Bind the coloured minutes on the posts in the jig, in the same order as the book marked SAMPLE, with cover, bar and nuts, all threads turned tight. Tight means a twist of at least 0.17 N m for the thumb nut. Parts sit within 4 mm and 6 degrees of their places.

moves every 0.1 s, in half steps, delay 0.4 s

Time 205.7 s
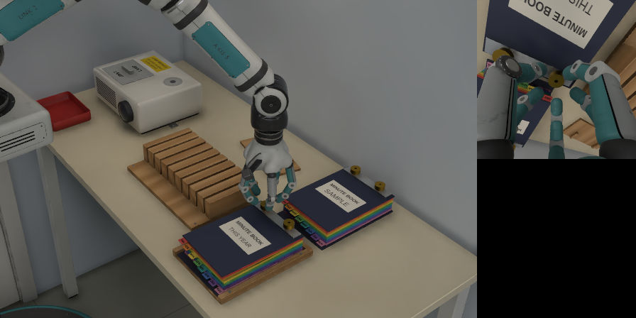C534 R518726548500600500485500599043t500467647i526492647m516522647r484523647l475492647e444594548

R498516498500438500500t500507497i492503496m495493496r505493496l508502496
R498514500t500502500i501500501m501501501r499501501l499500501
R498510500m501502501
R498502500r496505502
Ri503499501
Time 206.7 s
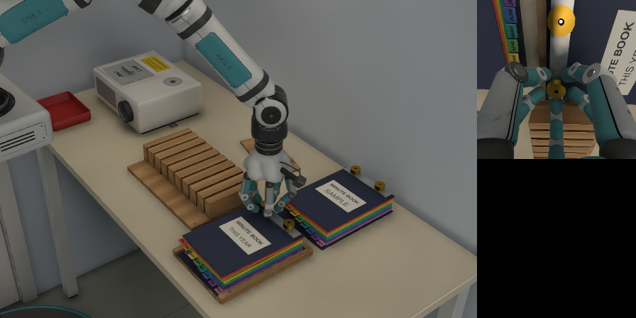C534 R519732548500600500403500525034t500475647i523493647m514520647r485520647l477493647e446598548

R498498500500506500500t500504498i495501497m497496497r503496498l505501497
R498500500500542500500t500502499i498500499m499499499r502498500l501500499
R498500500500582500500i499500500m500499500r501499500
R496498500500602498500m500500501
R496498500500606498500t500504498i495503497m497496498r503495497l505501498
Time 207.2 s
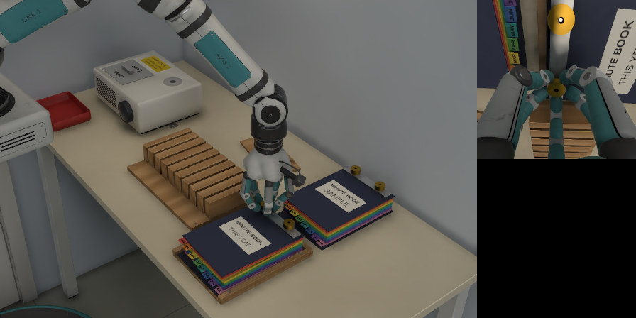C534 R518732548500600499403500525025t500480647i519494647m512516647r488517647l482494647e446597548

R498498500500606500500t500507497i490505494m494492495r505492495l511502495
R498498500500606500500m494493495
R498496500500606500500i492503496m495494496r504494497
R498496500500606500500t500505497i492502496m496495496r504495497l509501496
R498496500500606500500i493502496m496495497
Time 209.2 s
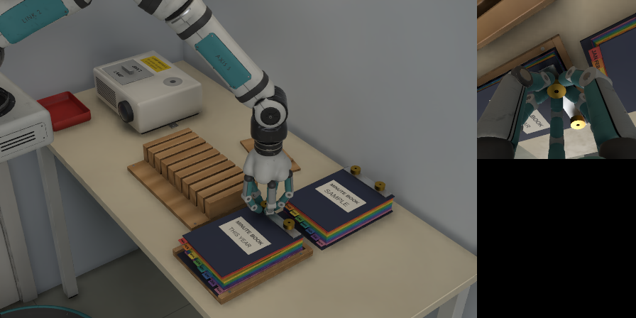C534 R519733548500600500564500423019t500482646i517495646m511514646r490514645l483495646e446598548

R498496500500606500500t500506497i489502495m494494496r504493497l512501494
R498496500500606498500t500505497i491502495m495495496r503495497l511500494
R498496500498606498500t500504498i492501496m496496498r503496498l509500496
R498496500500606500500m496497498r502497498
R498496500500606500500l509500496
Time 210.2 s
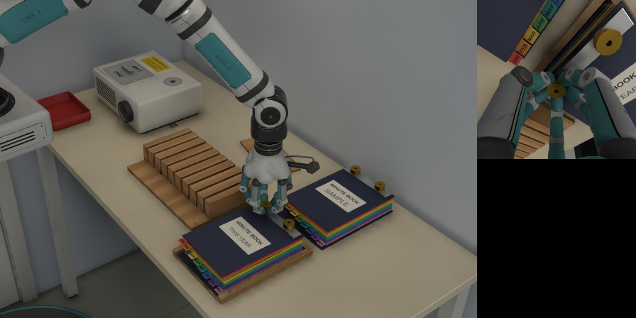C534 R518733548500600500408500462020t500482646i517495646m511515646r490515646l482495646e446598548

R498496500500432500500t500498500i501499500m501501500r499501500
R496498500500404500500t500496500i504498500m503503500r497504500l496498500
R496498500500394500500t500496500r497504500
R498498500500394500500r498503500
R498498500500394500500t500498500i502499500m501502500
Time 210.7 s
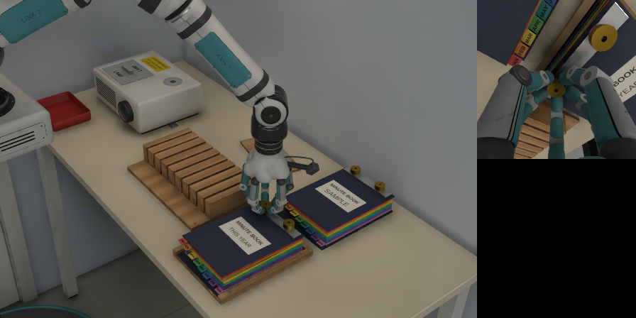C534 R519732548500600500407500462023t500480646i519494646m511516646r489516646l481495646e446597548

R498498500500394500500
R498498500500396500500
R498498500500396500500
R498498500500394500500l500499500
R498498500500394500500
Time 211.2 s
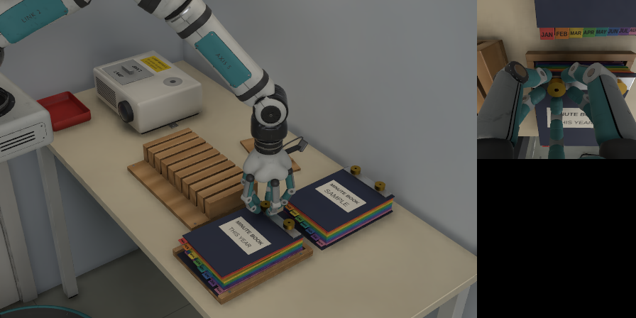C534 R518732548500600500479500402032t500476646i523493646m514519646r486519646l477493647e446597548

R498498500500394500500
R496498500500394500500
R496498500500394500500
R498498500500396500500
R500498500500396502500
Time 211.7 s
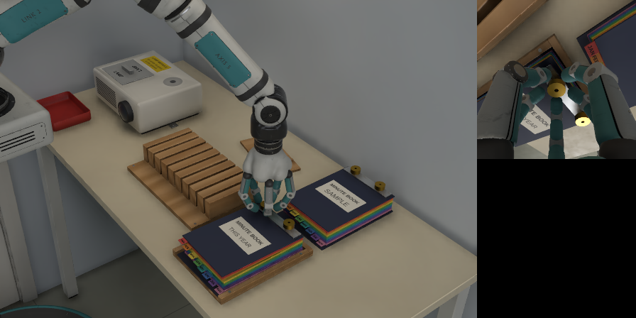C534 R519732548500600499570500429033t500475646i523492646m514519646r486520646l477492647e446597548

R498498500500394502500
R498498500500394500500
R498498500500394500500
R498498500500394500500
R498498500500396500500
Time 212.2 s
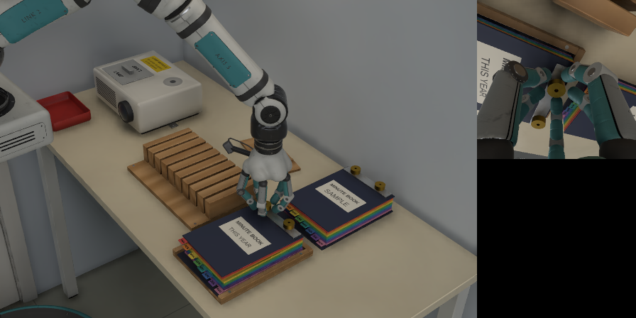C534 R519732548500600500598500519033t500475646i523492646m514520646r486520646l477492647e446597548

R498496500500396500500
R498496500500394500500
R498498500500394500500
R498498500500394500500
R498498500500394500500
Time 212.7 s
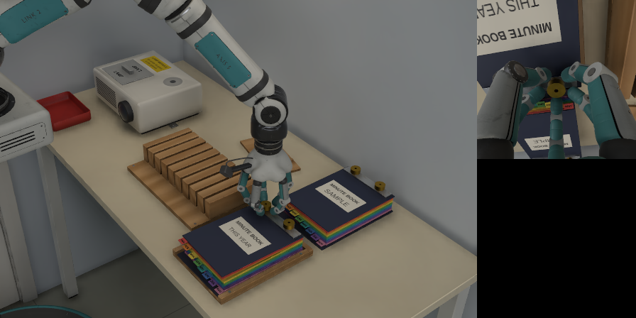C534 R518732548500600500539500592033t500475646i523492646m514520646r486520646l477492647e446597548

R498498500500394500500
R496498500500396500500
R496498500500396500500
R498498500500408500500
R498498500500446500500
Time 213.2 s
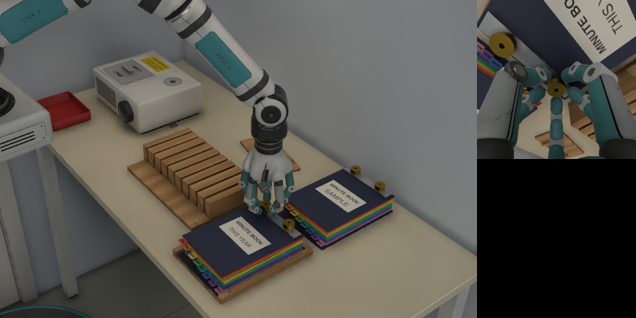C534 R519732548500600500444500583033t500475646i523492646m514520646r486520646l477492647e446597548

hold
hold
Rl501501500
R498498498t500504500i497501500m498498500r502497500l504502500
Ri496501500m498497500l505502500
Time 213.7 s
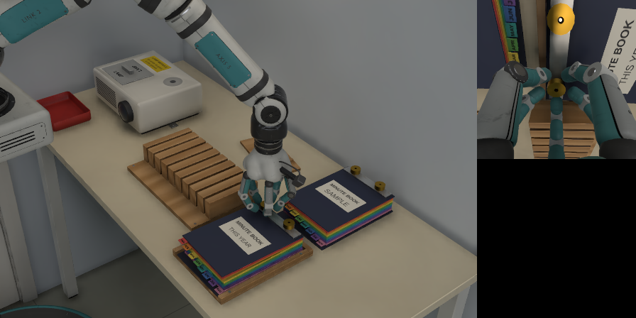C534 R518732548500600499403500525033t500475646i523492646m514520646r486520646l477492647e446597548

R498498500500506500500t500504500r502497500l505502500
R498498500500544500500t500504500i496502500m498497500r502497500
R498498500500584498500t500506497i492503496m495493496r505493496l509503495
R498498500500602498500t500514493i481506489m488484489r512484489l520506488
R498498500500604500500t500515491i479507486m487482486r513482486l524506484
R498496500500606500500i481506488m488485488r511484488l522505486
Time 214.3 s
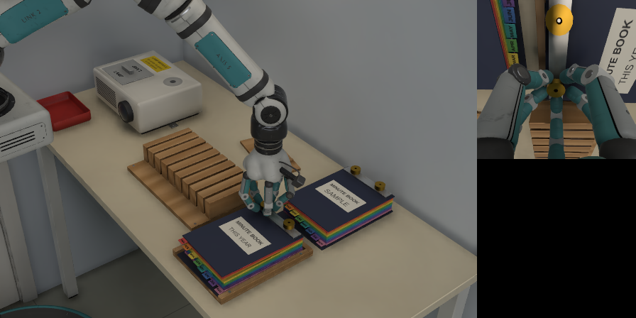C534 R518732548500600500405500530026t500479646i520493646m513517646r488517646l481494647e446597548

R498496500500606500500t500513492i482505489m488486489r511485489l521504487
R498496498500606500500l521503487
R498496498500606500500i481505488l522503487
R498496500500606498500
R498496500500604498500t500513492m488485488r512484488l523503486
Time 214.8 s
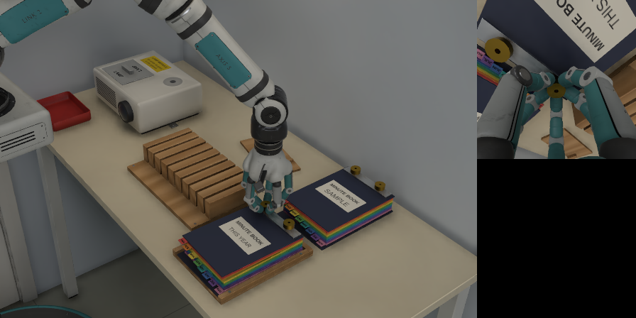C534 R519732548500600500469500595018t500483645i516495645m511513644r490513644l483497645e446598548

R496496500500604500500
R496496500500606500500
R496496500500606500500t500514492i480505487m487485488
R496496500500606500500
R496496500500606500500
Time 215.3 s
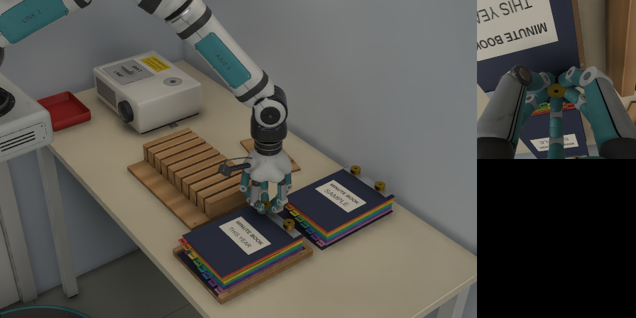C534 R519733548500600500554500584018t500483645i517495645m510513644r490513644l483496645e446598548

R496496500500606500500
R498496500500606498500l524502485
R498496500500606498500
R498496500500606500500
R498496500500606500500
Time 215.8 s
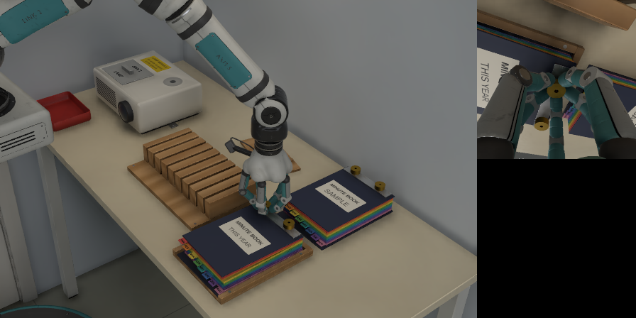C534 R519733548500600500600500501018t500483645i516495645m510513644r490513644l483496645e446598548

R498496500500604498500
R498496500500604498500
R498496500500606500500
R498496500500606500500i480504487r512485488
R498496500500606498500
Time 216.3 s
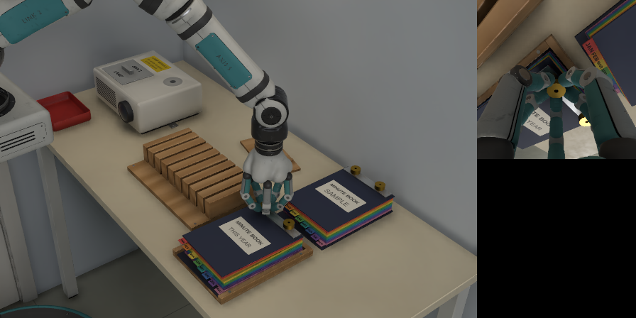C534 R519733548500600500548500412017t500483645i516495645m510513644r490513644l483496645e446598548

R498496500500606498500
R498496500500606500500
R498496500500606500500
R498496500500606500500i481503488m487486489r512486489l522503486
R498494500500578500500t500507496i490502495m494493495r506493495l511501494
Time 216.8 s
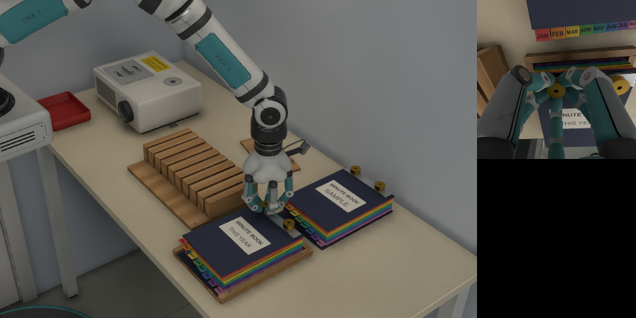C534 R518733548500600500453500412017t500483645i516495645m510513644r490513644l483496645e446598548

Rt500499500i500501500m500499500r500499500l501500500
R498494500498506500500i501500500m500501500r499500500l499500500
Rm500501500r500500499
R498496500500474500500t500500499i500500499m500501499r500500499l500500499
R498496500500432500500t500499499i501500499m501501499r500501499l500499499
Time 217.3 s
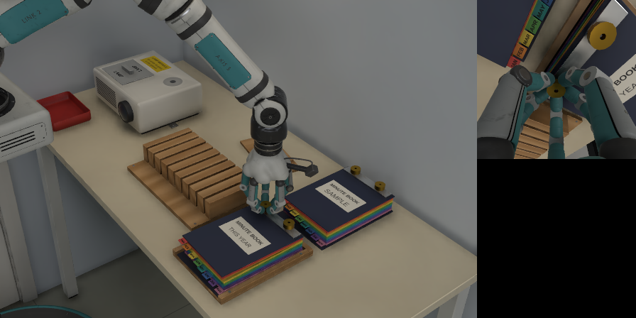C534 R518733548500600500403500475018t500482645i517495645m510514645r490513645l483496646e446598548

R498496500500404500500t500497499i502499499m502502499r499502499l498499499
R498498500500396500500t500497500m501501500
R498498500500394500500t500499500i501499500
R498498500500394500500t500499501i501499501m501501501r499502501l498499501
R498498500500394500500t500498502i502499502m501502502r498503502l498498501
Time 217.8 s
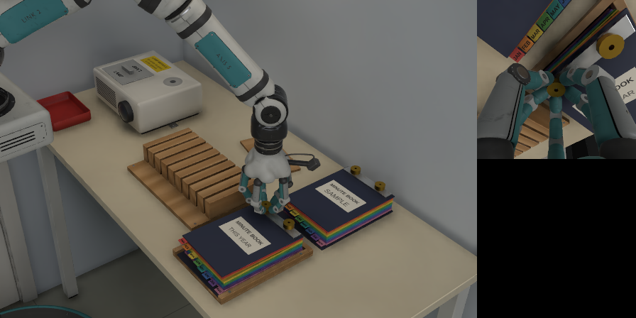C534 R518732548500600500416500446023t500480645i519495645m512515644r488515645l481495646e446597548

R496498500500394500500i503499502m502503502l498498501
R496498500500394500500t500498501r499502502l498499501
R498498500500396500500r499502501
R498498500500396502500
R498498500500394502500m500501500
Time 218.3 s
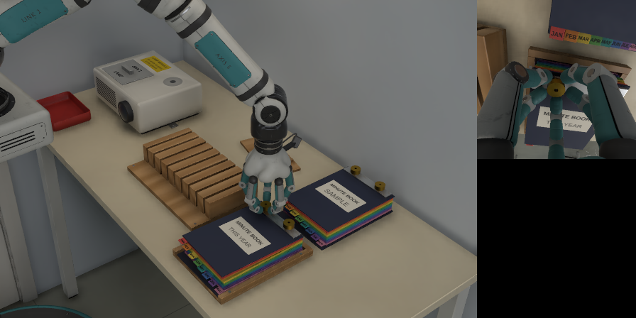C534 R519732548500600499499499400029t500477646i522493646m513518646r487518645l478493646e446597548

R498498500500394500500
R498498498500394500500
R498498498500394500500
R498498500500394500500
R498498500500396500500
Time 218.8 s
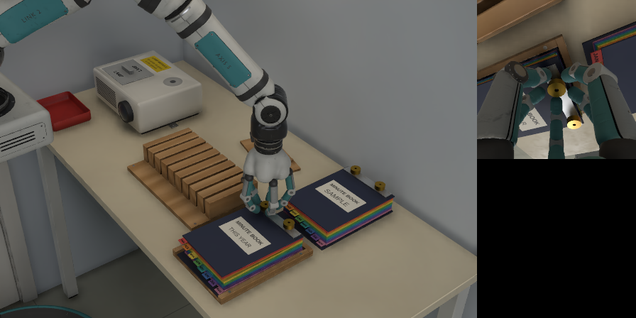C534 R518732548500600500583500444033t500475646i523493646m514520646r485520646l477493647e446597548

R498498500500396500500
R498498500500394500500
R498498500500394500500
R498498500500394500500
R498498500500394500500
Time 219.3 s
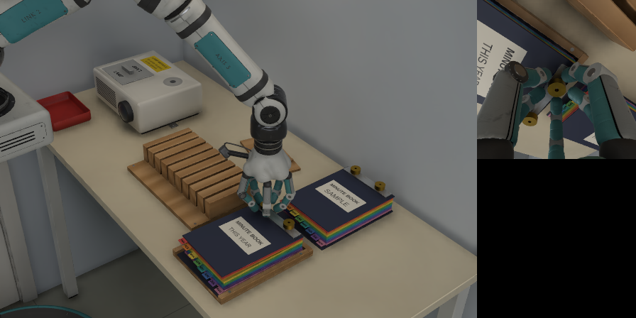C534 R519732548500600500593500538033t500475646i523493646m514520646r485520646l477493647e446597548

R498496500500396500500
R498496500500396500500
R498498500500394500500
R498498500500394500500
R498498500500394500500
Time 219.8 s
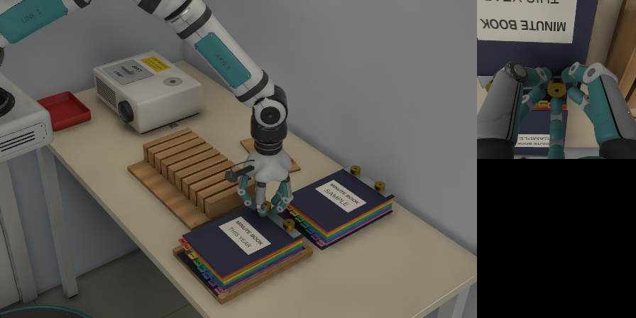C534 R519732548500600500529500596033t500475646i523493646m514520646r485520646l477493647e446597548

R498498500500394500500
R498498500500394498500
R498498500500408498500
R496496500500448500500
hold
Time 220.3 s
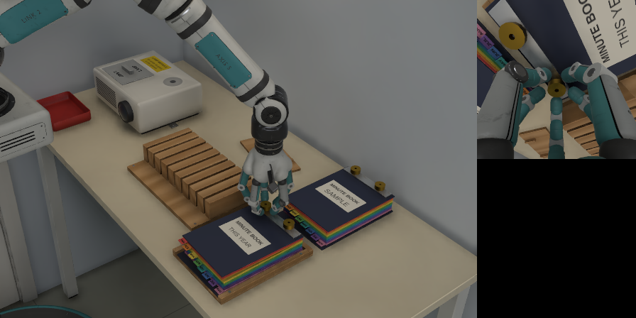C534 R519732548500600500436500577033t500475646i523493646m514520646r485520646l477493647e446598548

R498498500500498500500
hold
hold
Rt500502500i498500500m499498500r501498500l502500500
R498498500500502500500t500505500i496501500m498496500r503496500l505501500
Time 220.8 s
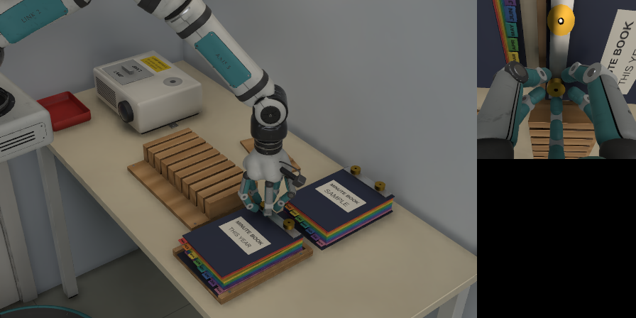C534 R518732548500600500403500525033t500475646i523493646m514520646r485520646l477493647e446597548

hold
R498500500500506498500t500504500i496502500m497496500r503496500l504501500
R498500500500542498500t500503499i495502498m497496498r503496498l505502498
R498498500500582500500t500501500i499500500m499500500r501499500l501500500
R498498500500602500500t500502499i498501499m498498499r502498499l503501499
R498498500500606500500t500506497i492503496m494493496r505493496l510502495
R498498500500606500500t500510495i486505492m491488492r509487492l516504491
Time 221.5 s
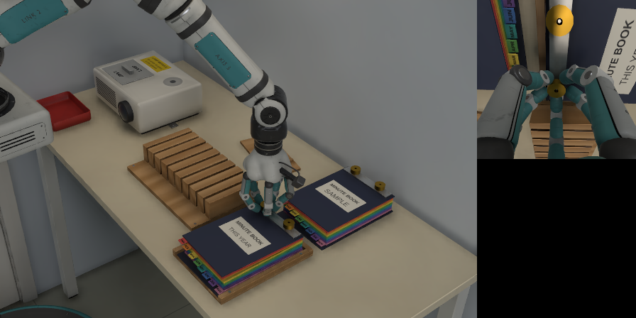C534 R518732548500600500405500531023t500481647i519494646m512516646r488516647l481494647e446597548

R498498500500606500500t500510495m490488492
R498496500500606500500m491489492r507489493l513505492
R498496498500606500500i488504494m491490493l512505494
R498496498500606500500t500508496i489503494r506490494
R498496500500604500500
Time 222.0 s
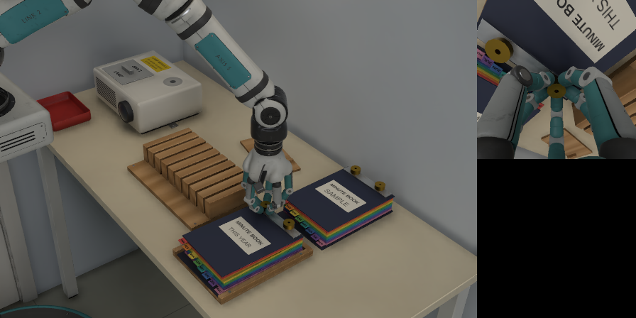C534 R519733548500600500469500595019t500482646i516495645m511514646r490514646l483495646e446598548

R498496500500604500500l511504493
R498496500500606500500t500507496i490503495m492491494r506491494l511504494
R498496500500606498500i491503495m492492494r505491495l510504494
R498496500500606498500
R498496500500606500500i490503495m492491494
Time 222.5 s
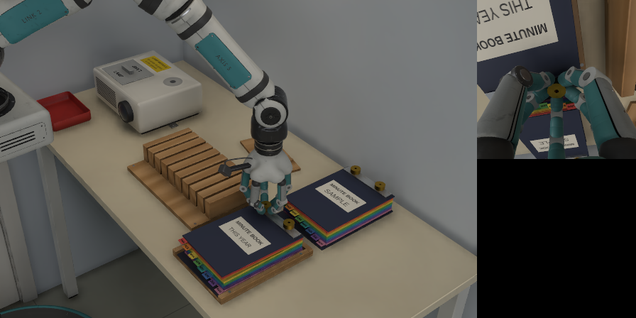C534 R519733548500600500562500579019t500483646i516495645m511514646r490514646l483495646e446598548

R498496500500606500500
R498496500500606500500t500508496i489503494m491490493r506490494l511505493
R498496500500606500500
R498496498500606500500
R498496498500606498500
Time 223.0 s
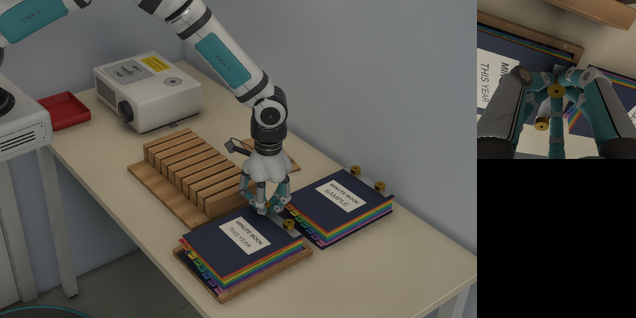C534 R518733548500600500600500501019t500482646i516495645m511514646r490514646l483495646e446598548

R498496500500606498500
R498496500500604500500
R498496500500604500500
R498496500500606500500
R498496500500606500500
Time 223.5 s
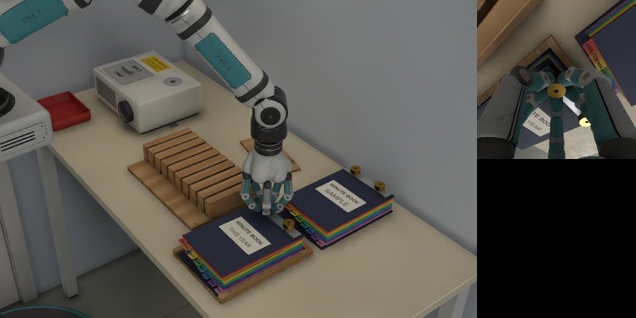C534 R519733548500600500548500412019t500482646i516494645m511514646r490514646l483495646e446598548

R498496500500606500500
R498496500500606498500
R498496500500606498500
R498496500500606500500m491491493r505490494l511504494
R498496500500578500500t500504498i495502497m496496497r503495497l505502497
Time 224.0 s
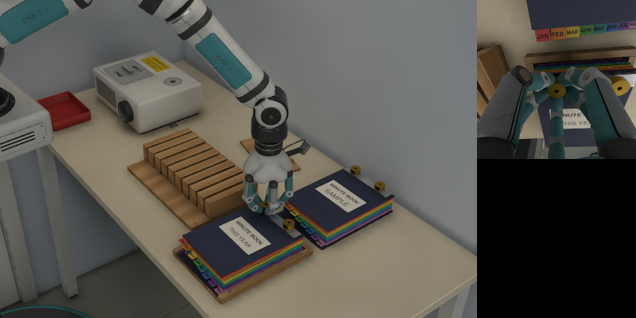C534 R519733548499600500453500411019t500482646i516494645m511514646r490514646l483495646e446598548

R498494500500534500500t500499500i500500501m500499500r501500500l500501500
Ri501500500m501500500r500501500l499500500
R498494500t500499500m500501500
R498496500500474500500i501500499m500501499r499500499l499500499
R498496500500432500500t500499499i501499499m500501499r499501499
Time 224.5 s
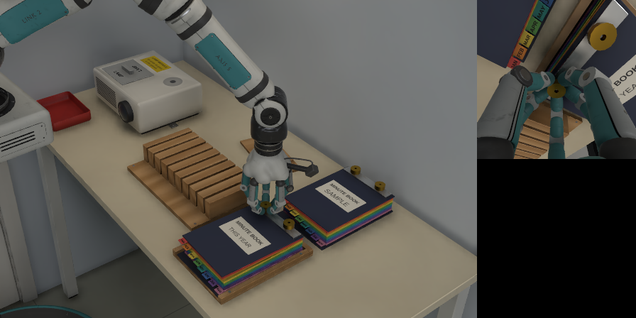C534 R519733548500600500403500475020t500482646i517494646m511514646r490514646l483495646e446598548

R498498500500404500500t500496500i504498500m502503500r497503500l496499500
R498498500500394500500i504498500
R498498500500394500500i503499500l497499500
R498498500500394500500i502500500r499502500l498499500
R498498500500394500500t500499500i501500500m500501500
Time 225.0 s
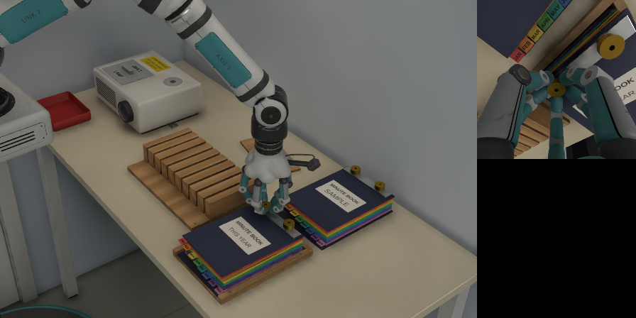C534 R519732548500600500411500454023t500481646i519494646m512516646r489516646l481494646e446598548

R496498500500394500500i501500501m500501500r499501500l499499501
R496498500500396500500t500499501i501500501
R498498498500396500500
R498498498500394500500m500501500
R498498500500394500500
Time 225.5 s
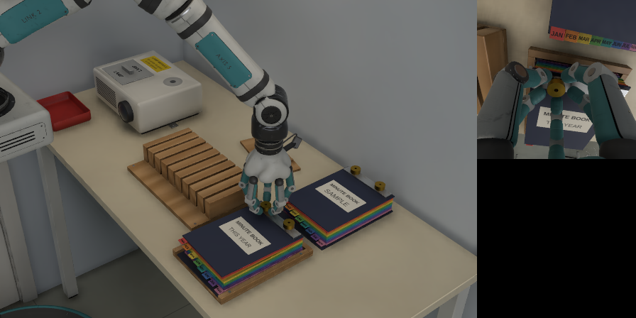C534 R519732548500600500499500400031t500476646i522493646m514519646r486520646l477493646e446598548

R498498500500394500500
R498498500500394500500
R498498500500396500500
R498498500500396500500
R498498500500394500500
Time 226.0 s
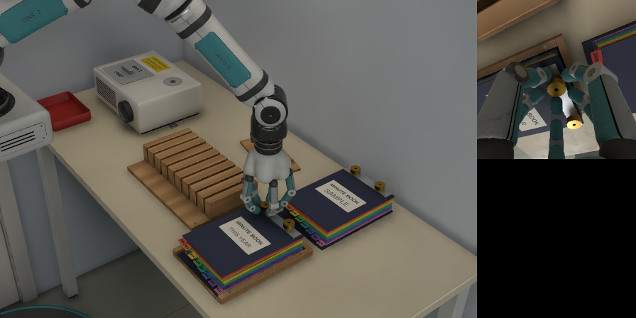C534 R519732548500600500583500444033t500476647i523492646m514520646r486520646l476492647e446597548

R498498500500394500500
R498498500500394500500
R498496500500394500500
R496496500500394500500
R498498500500396500500
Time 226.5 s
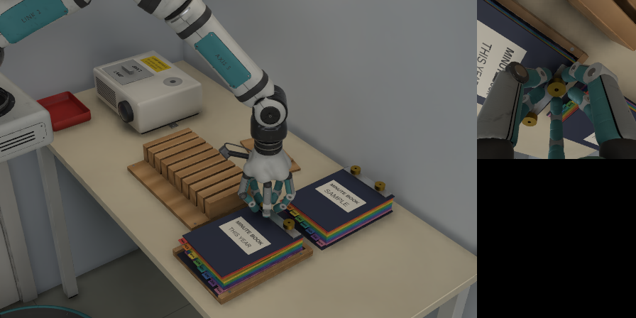C534 R519732548500600500593500538033t500476647i523492646m514520646r486520646l476492647e446597548

R498498500498396500500
R498498500498394500500
R498498500500394500500
R498498500500394500500
R498498500500394500500
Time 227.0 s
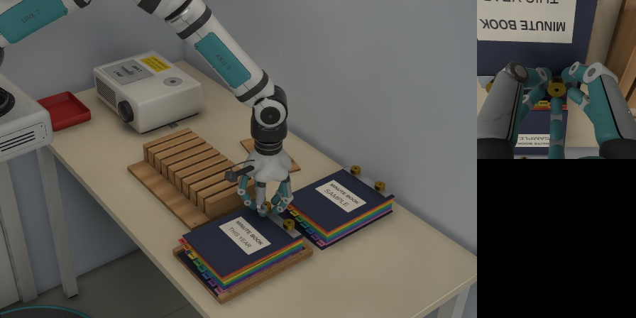C534 R519732548500600500529500596033t500476647i523492646m514520646r486520646l476492647e446597548

R498498500500396500500
R498498500500396500500
R498496500500408500500
R498496500500446500500
R498498500
